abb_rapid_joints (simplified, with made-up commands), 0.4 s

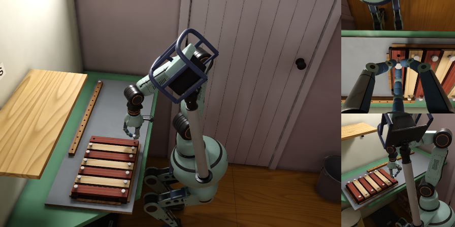R joints -24 -25 128 -6 65 -28, 249 90 106, 0 0 -100, 58 81 0, 11, tips 0 -12 146, 12 7 146, -12 7 146. Torso joints 56. Base. Camera 182 1256 1262, -7 -76 -65, -100 3 6
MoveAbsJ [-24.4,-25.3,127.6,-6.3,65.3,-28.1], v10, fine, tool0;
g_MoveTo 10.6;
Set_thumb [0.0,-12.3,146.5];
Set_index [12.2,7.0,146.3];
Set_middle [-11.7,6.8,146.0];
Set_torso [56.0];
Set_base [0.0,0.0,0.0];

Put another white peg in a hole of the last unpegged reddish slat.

MoveAbsJ [-24.4,-25.1,127.7,-5.9,65.0,-28.2], v10, fine, tool0;
g_MoveTo 0.0;
Set_thumb [0.0,1.5,139.6];
Set_index [-4.8,-3.9,135.2];
Set_middle [4.1,-3.2,136.1];
Set_base [-0.2,0.1,0.0];
